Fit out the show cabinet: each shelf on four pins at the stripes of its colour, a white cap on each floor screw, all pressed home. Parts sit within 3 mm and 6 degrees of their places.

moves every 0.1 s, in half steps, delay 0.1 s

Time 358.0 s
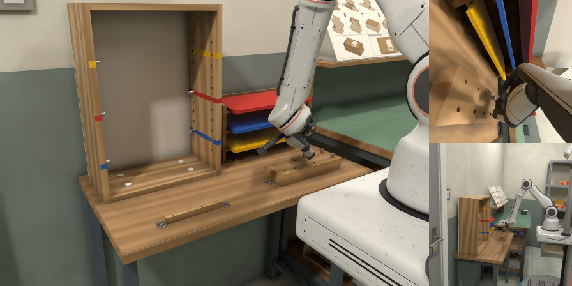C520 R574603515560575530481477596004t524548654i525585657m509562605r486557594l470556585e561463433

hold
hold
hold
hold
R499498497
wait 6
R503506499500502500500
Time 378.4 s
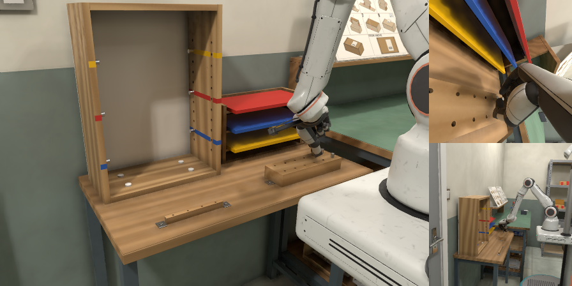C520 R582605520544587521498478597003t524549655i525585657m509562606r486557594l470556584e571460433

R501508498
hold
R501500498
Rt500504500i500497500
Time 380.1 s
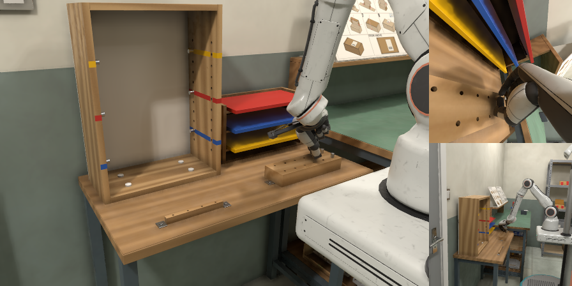C520 R582607520544587521498478597000t524553654i526580657m509562600r486558589l469556581e570462435

R503488499
R503482499
R499474497501498498500
R495470496499494491500
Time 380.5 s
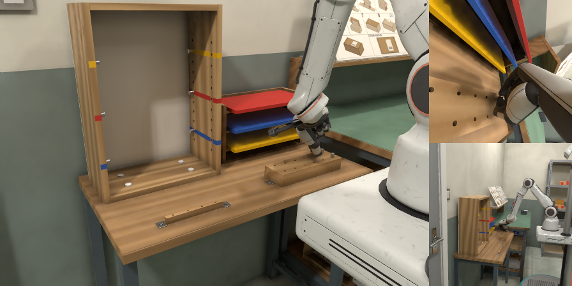C520 R582605520544587521498477597000t525553655i526580657m509562600r486558589l470557580e571460433

R488472493499490482500
R479478489499486476500
R466484479499484471500
R454486471498482469500
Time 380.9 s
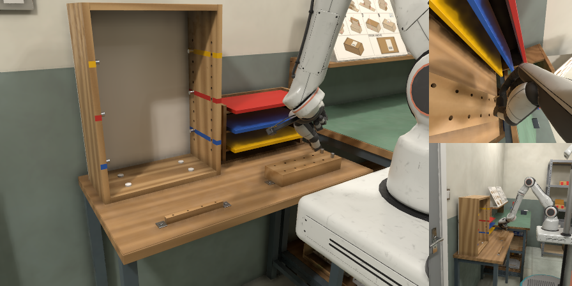C520 R580599519552582524489479597000t525553655i526580657m509562600r486558589l470557580e569458430

R445490466498480469500
R440492463496480468500
R435496459496480470500
R432498456497480471500
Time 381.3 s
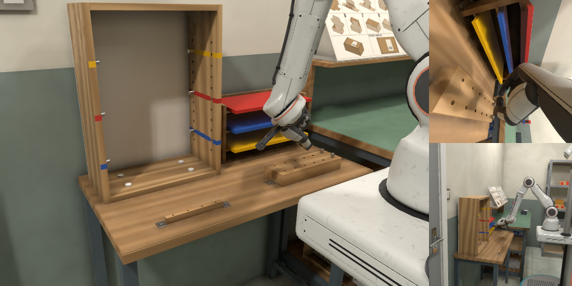C520 R569596512566568532470485594000t525553655i526580657m509562600r486558589l470557580e559459427

R431498453497480471500
R429500452497480471500
R425500452497478471500
R424500454497478471500
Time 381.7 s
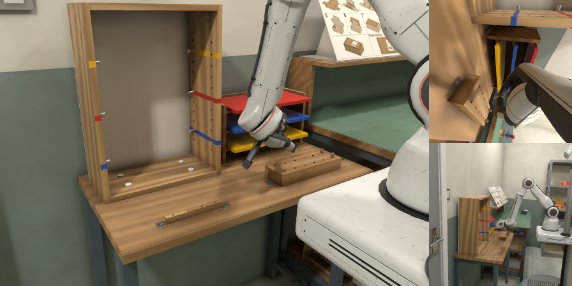C520 R554595503574553541454496588000t525553655i526580657m509562600r486558589l470557580e547462422

R423500456497480471500
R422500458499480471500
R420500463499480471500
R419500470499480471500
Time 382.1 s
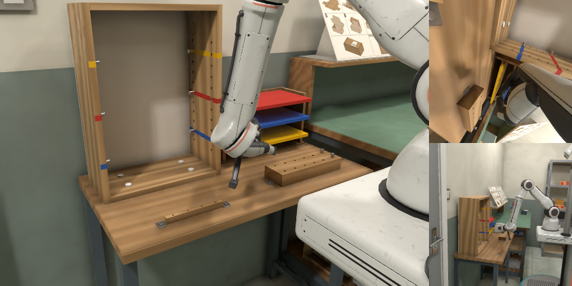C520 R536594494577536553440509580000t525553655i526580657m509562600r486558589l470557580e534466415

R417498480500480470500
R413498489500480470500
R412498502502480470500
R415496511502480470500
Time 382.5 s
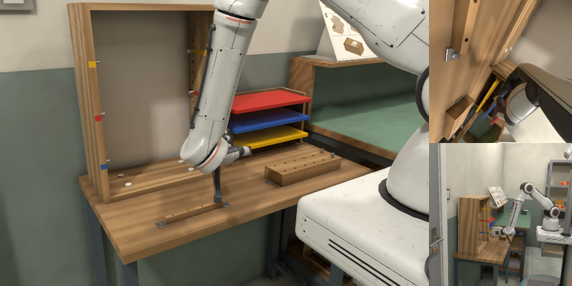C520 R517593490574518565433524570000t525553655i526580657m509562600r486558589l470557580e524473409

R421494521502480470500
R429494528502482470500
R440496533503484468500
R450498535503484468500
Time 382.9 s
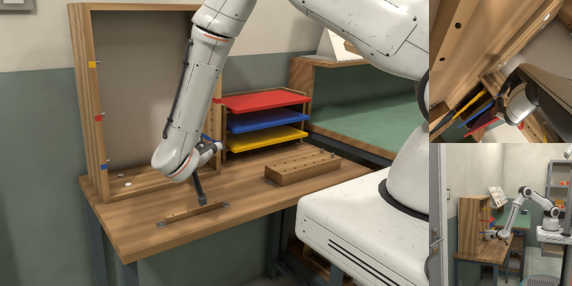C520 R499592494567500575431539561000t525553655i526580657m509562600r486558589l470557580e518481408

R468498534503484468500
R484500532504486471500
R498500525503490477500
R508500517501494483500
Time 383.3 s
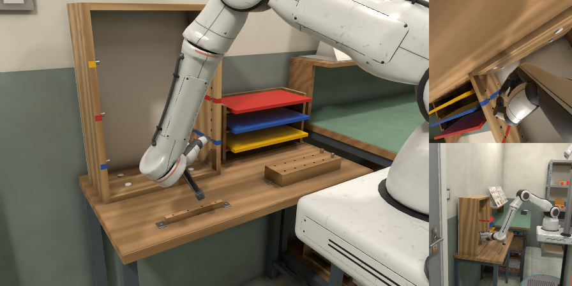C520 R490591502557483581437554556000t525553655i526580657m509562600r486558589l470557580e515489411

R513500510500496489500
R515500506
R511498505
hold
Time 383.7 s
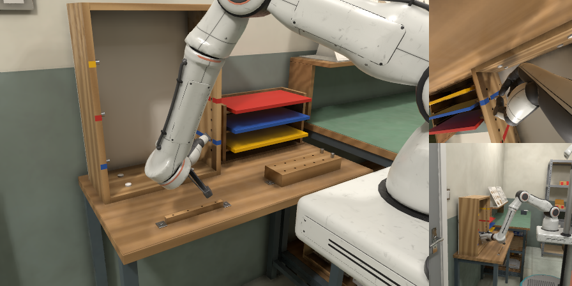C520 R491591505553477582441560554000t525553655i526580657m509562600r486558589l470557580e515490413

hold
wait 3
R504498500
hold
hold
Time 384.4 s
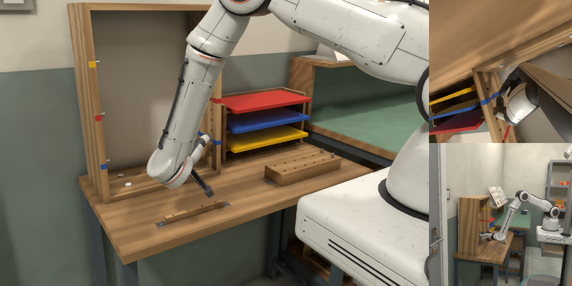C520 R492591505553478582441559554000t525553655i526580657m509562600r486558589l470557580e516490413

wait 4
R504502502503506497500t500504498i501496498m500500499r500500499l500500499
R507506505504510495500t500506497i501494497m500500496r500501496l500501497
R507506505t500507497i501493497
R507500503i501494497m500500496r499501496l501501497
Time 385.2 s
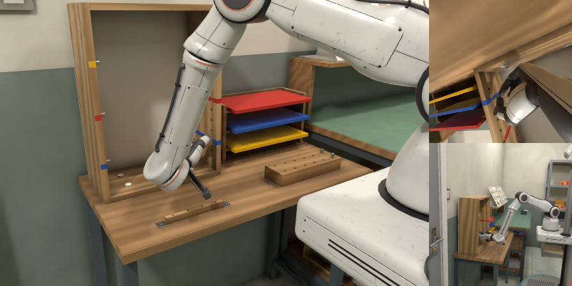C520 R492592506556475579444560558000t524553655i526580657m509563597r486558587l469557578e515493414

R509498504m500500496r499501496l501501497
R511498505m500500496l500501497
R513498506m500500496r500501496l500501497
R512498503m500501497r500501497
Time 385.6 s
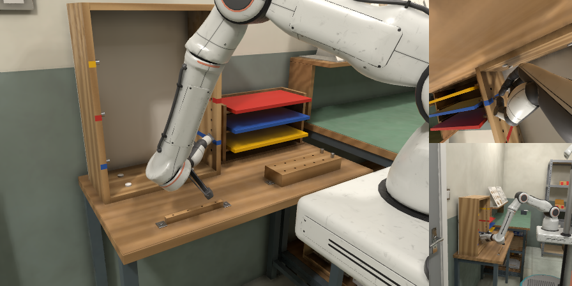C520 R494592507556475579444560558000t524554655i526580657m510563592r486559582l469559574e515493415

R514498504i501493497m500501497r500502498
R517498507t501508496i501492496l500500499
Rt502510495i502490495
Rt502511495
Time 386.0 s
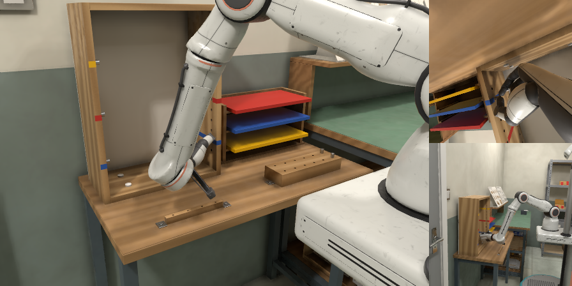C520 R495592507555475580444560557000t523554654i526580657m510564589r486561580l469559573e515492415

Rt502512495i502488494
Rt503513494i503487493
R513496506t503516492i503484491
R517496507t504524487i505477486m500500501
R520498509t505526485i506475484
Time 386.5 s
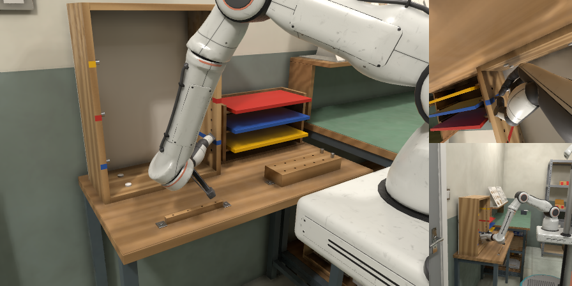C520 R495592507555475580444560557000t523554654i526580657m510564589r486561580l468559572e516492415

R522498509
R524498510m500501499
R526498511
R528498512
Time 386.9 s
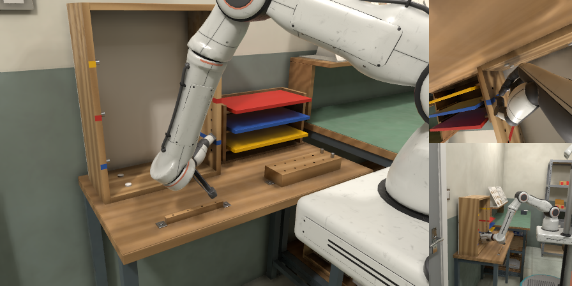C520 R496592507555475580444560557000t523554654i526580657m510564589r486561580l468559572e516492415

R522498509
hold
hold
R514498504t503514493i503486493
R504500500500500500500t500500501i500499500
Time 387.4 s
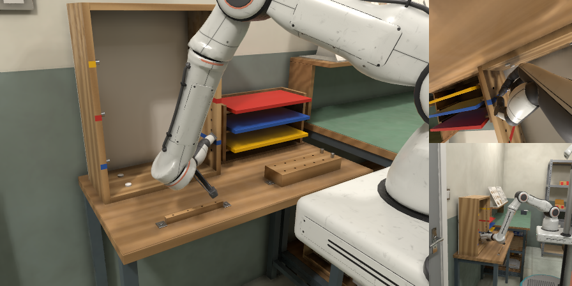C520 R496592508555475580444560557000t523554654i526580657m510564589r486561580l468559572e516492416

R503498499t500499500i500501500
R501498498t500498500i500502500
R496498494t500497500i500503500
R489496489t500496500i499503500
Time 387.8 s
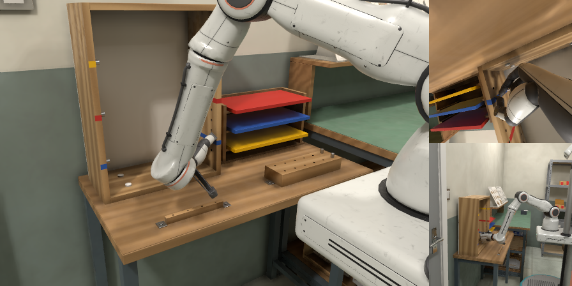C520 R496592508555475580444560557000t523553655i526581657m510564589r486561580l468559572e516492416

R495488487t501493500i499507500m500498507r500499502l501497503
R504480486t501494500m500497510r500497509l501496505
R508482491m499498512r500498506l500499506
R510488498m499500509r500499504l501499504
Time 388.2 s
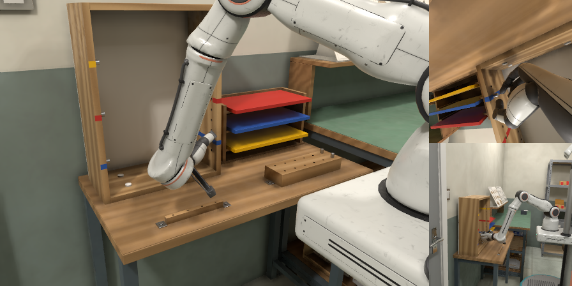C520 R495589505555475580444560557008t524546655i525588657m510562597r486558585l469556576e516490414

R513494501m499500506r500500503
R511496505l501500502
R513498506m500500502r500500503l501500502
R518498508r500500503l501500502
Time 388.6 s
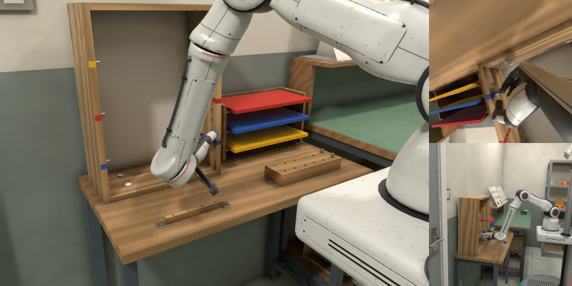C520 R496589505555475580443560557009t524545655i525589656m508561604r486558589l469556580e517488414

R524498510r500500503l500500502
R529498513r500500503l500500503
Rr500499502
R527500509l501500502
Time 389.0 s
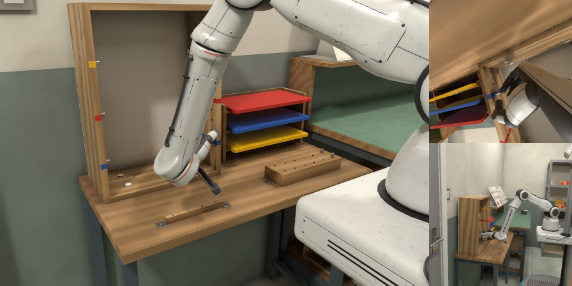C520 R497588506553476581442559556009t524545655i525590654m509562605r486558593l469556583e517487414

Ri499499503r500499501
Ri499499504
R525500508
R515500504500502500500
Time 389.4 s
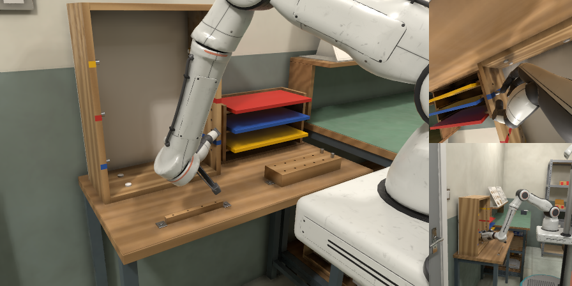C520 R497588506554476581442559556009t524545655i525590655m509562605r486557594l470556584e517487414

R504498500i499499504
R499498497
R495498496503500499500t500502500i500497501
R487496490501500503500t501502499i501496498
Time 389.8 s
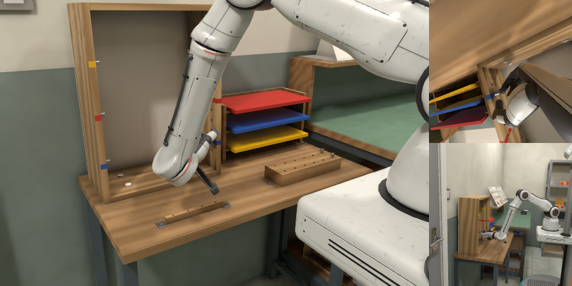C520 R496589505554477581442559556009t524545655i524589658m509561605r486557594l470556584e517487414

R481496483499502508500t501508497i502491495m500500497r500501497l500500498
R489496476498506519500t501512495i502487493m500500495r500500496l501500496
R505496472497508527500t500499501i500500501m500500501r500500501l500500501
R526496465497510533500t500497502i500502502r500500502l500500502
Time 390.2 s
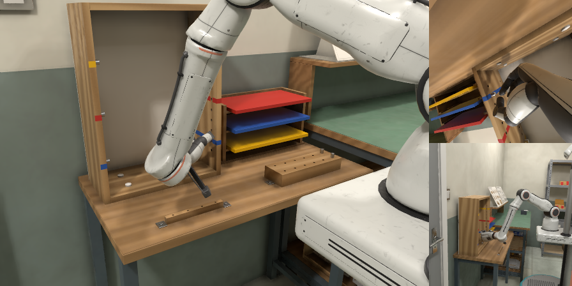C520 R493589501558483580437553557000t525554651i527578653m509561601r486557591l470556582e516487411

R544498462497512533500t500494503i499506503m500500503
R561502465497516533500m500501501
R572502470497518533500
R581502478497518532500
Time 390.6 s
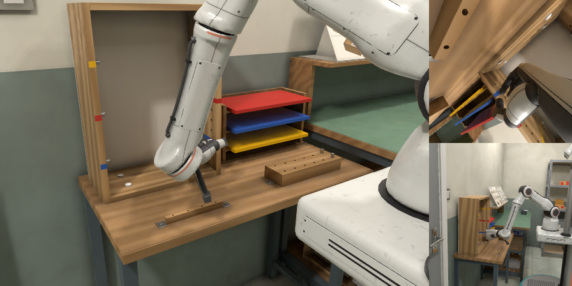C520 R504590493567501574431538562003t525549654i526584656m509562605r486557594l470556584e519479408

R585502489497520532500
R589502501497522532500
R592502513500522530500
R592500524500522530500
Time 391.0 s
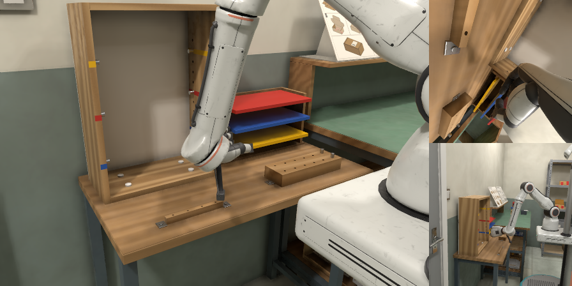C520 R522592491575520564433522571004t525548654i526585656m509562605r486557594l470556584e526471409

R591500532500522530500
R589500540501522529500
R588500544501520529500
R586498548501520529500
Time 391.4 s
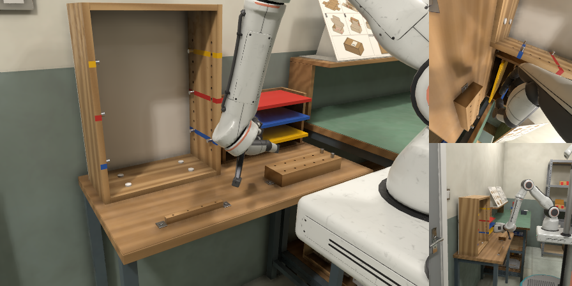C520 R540593497577535553441509580004t525548654i526585656m509562605r486557594l470556584e537465417

R586498548501522529500
R585498550502522531500
R583500549504520530500
R583498549504520530500
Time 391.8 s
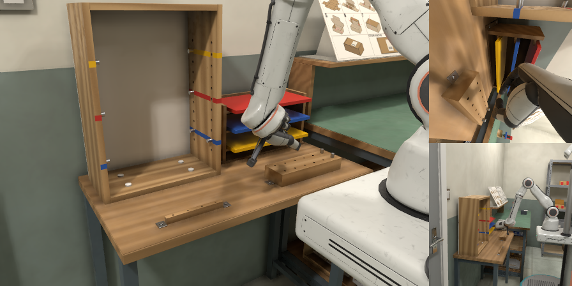C520 R561594508574555539457495590004t525548654i526585656m509562605r486557594l470556584e550461424

R582500546504520530500
R580502543504520530500
R572504540504518530500
R567504537504518530500
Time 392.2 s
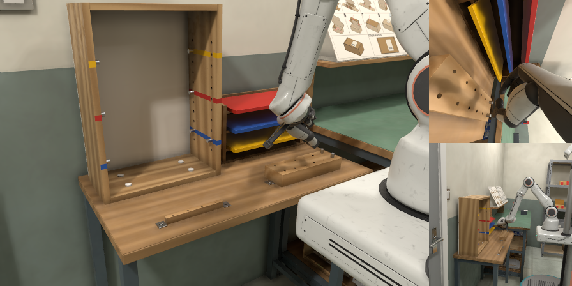C520 R578596518565570529474485595004t525548654i526585656m509562605r486557594l470556584e563459429

R560508532504518530500
R549512523503516529500
R537514516502516527500
R522514509501512522500
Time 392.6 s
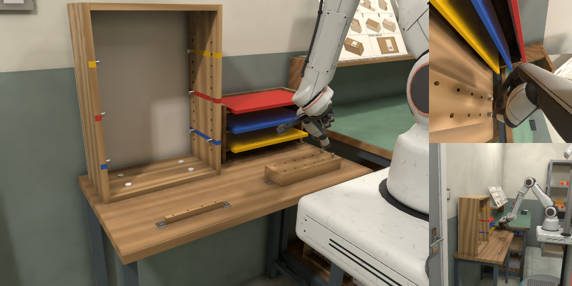C520 R589599524551583523491479597004t525548654i526585656m509562605r486557594l470556584e574458432

R509514504502508516500
R504512500502506510500
R501510498
R500506500
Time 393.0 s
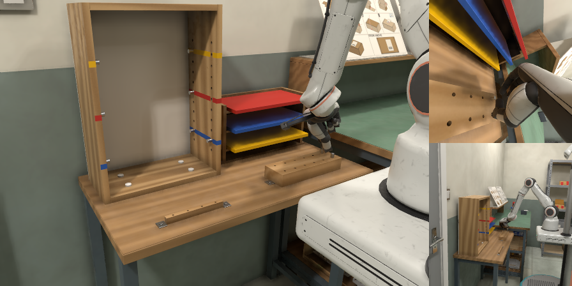C520 R591603525543588521499478597004t525548654i526585656m509562605r486557594l470556584e577459434

R500502500
R501500498
hold
hold
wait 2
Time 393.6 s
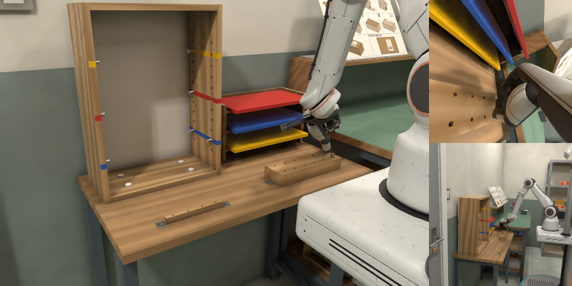C520 R591604525543588521499477597004t525548654i526585656m509562605r486557594l470556584e577460435

R499498497
hold
R499498497
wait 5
R500504500500498500500
R500510500
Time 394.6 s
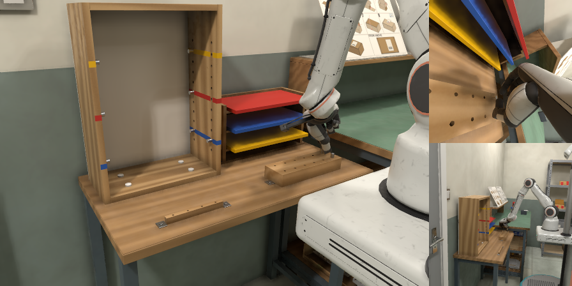C520 R591604525543588521499477597004t525548654i526585656m509562605r486557594l470556584e576460435

R500514500
R500510500
R501506498
hold
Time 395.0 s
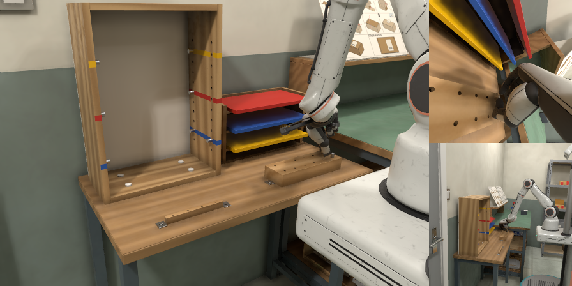C520 R591606525543588521498477597004t525548654i526585656m509562605r486557594l470556584e576462437

R501500498
R499500497
Rt499506500i500495500
R501498498
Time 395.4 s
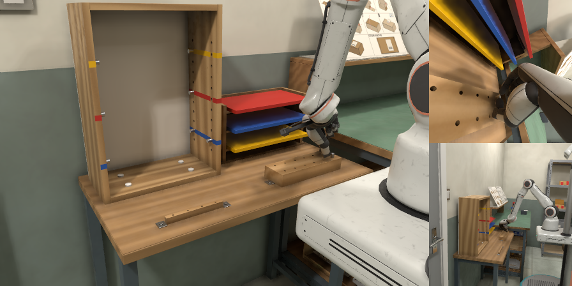C520 R591607525543588521498477597004t525548654i526585656m509562605r486557594l470556584e576463437

Ri500495500
Rt500503500i500495500
Rt500498500i500499500
Rt500499499i500499499m500500499r500500499l500500499
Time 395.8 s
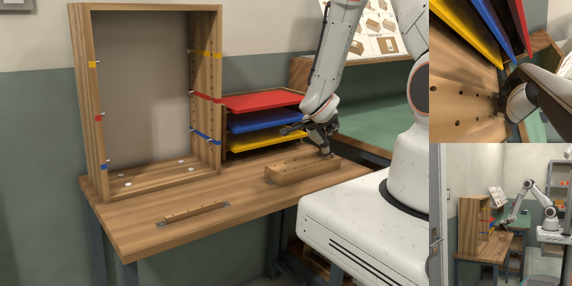C520 R591607525543588521498477597000t524554655i526580657m509562605r486557594l470556584e576463437

Rm500500497r500500497l501500498
Rt501502500i501498499m500500496r500500496l501500497
hold
Rm500500498l500501498
